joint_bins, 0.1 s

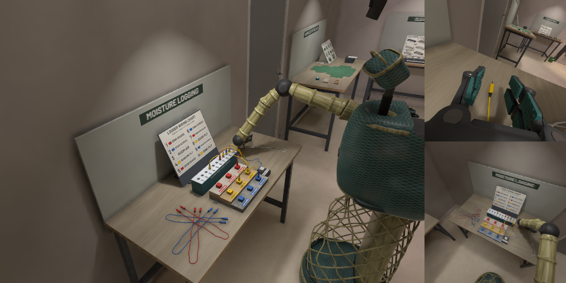R joints 108 7 15 79 -88 -84 -30, 843 -381 63, 0 -92 -39, -100 1 0, 52. Torso joints 727. Base. Camera 300 1427 1166, 36 -77 -52, -92 -40 -5

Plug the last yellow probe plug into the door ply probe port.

126 129 127 126 127 130 128 54 128 128 128 128
